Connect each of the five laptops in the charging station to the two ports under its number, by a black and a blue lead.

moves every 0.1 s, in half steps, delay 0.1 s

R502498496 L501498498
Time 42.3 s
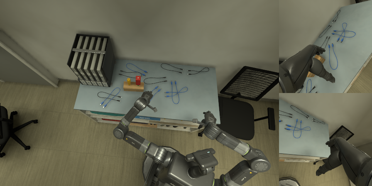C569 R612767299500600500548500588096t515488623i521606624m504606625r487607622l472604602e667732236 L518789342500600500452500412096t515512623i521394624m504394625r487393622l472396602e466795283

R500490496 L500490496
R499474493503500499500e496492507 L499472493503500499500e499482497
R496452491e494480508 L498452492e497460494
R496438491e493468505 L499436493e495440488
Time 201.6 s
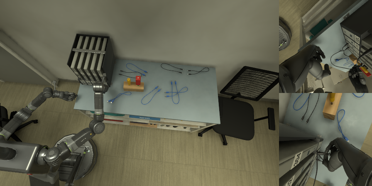C569 R415805384440563549570571494000t516540606i519555608m507545562r490543556l478542551e419793291 L362814364600499497499400492012t517472606i518434607m506457574r490460566l479461559e254815317

R499496497501516507500i501494496
R497498496500520509500
R497498496500520509500
R497498496500520509500
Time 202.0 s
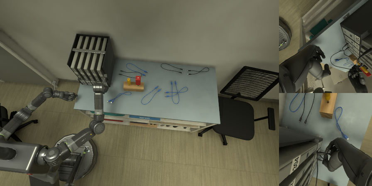C569 R416805384443560556564575485000t516540606i519555608m507545562r490543556l478542551e418794291 L362814364600499497499400492012t517472606i518434607m506457574r490460566l479461559e254815317

R499498497500522509500i501494497
R499496497500522509500
R497496496500520509500
R497496496500520509500t502505498i501495497e501500498
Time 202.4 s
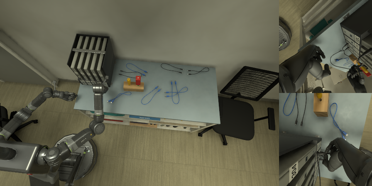C569 R416805384447557563558578478000t516540606i519555608m507545562r490543556l478542551e418796291 L362814364600499497499400492012t517472606i518434607m506457574r490460566l479461559e254815317

R497498496498520508500
R499496497499514506500
hold
hold
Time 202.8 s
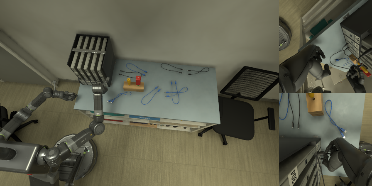C569 R416805384451555567552580472000t516540606i519555608m507545562r490543556l478542551e418796290 L362814364600499497499400492012t517472606i518434607m506457574r490460566l479461559e254815317

hold
R497496501504506500500
R497494501509512500500
R496494503511514501500
R499494502511514501500
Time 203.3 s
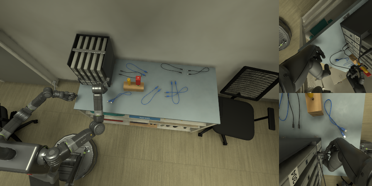C569 R416805384454553571551582472000t516540606i519555608m507545562r490543556l478542551e418798289 L362814364600499497499400492012t517472606i518434607m506457574r490460566l479461559e254815317

R497496501
R498496499504504500500
hold
hold
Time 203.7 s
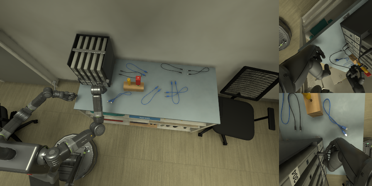C569 R416805385458550576549583473000t516540606i519555608m507545562r490543556l478542551e418799288 L362814364600499497499400492012t517472606i518434607m506457574r490460566l479461559e254815317

hold
R498500499504502497500
R499502502506504497500
R500502504
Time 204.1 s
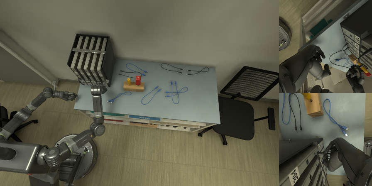C569 R416805385459549577550583474000t516540606i519555608m507545562r490543556l478542551e418800287 L362814364600499497499400492012t517472606i518434607m506457574r490460566l479461559e254815317

R500498504
R499496506
R499496506
R498496508
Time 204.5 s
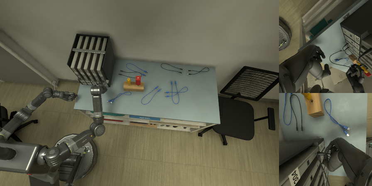C569 R416805387459548578550583475000t516540606i519555608m507545562r490543556l478542551e418800288 L362814364600499497499400492012t517472606i518434607m506457574r490460566l479461559e254815317

R498496508t502506497i501494497
Rt503508496i502493496
Rt503509496i502492496
Rt503510495i502491495
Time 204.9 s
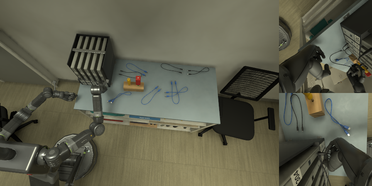C569 R416805387460548578550583475000t516540605i520555608m507545562r490543556l478542551e417800289 L362814364600499497499400492012t517472606i518434607m506457574r490460566l479461559e254815317

Rt503510495i501489494
Rt503511494
hold
R496496500
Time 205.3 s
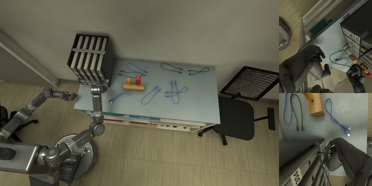C569 R416805388460548578550583475000t516541605i520555607m507545562r490543556l478542551e417800289 L362814364600499497499400492012t517472606i518434607m506457574r490460566l479461559e254815317

R496496495
R496498491
R497496485
R495496479t503509495i501490494
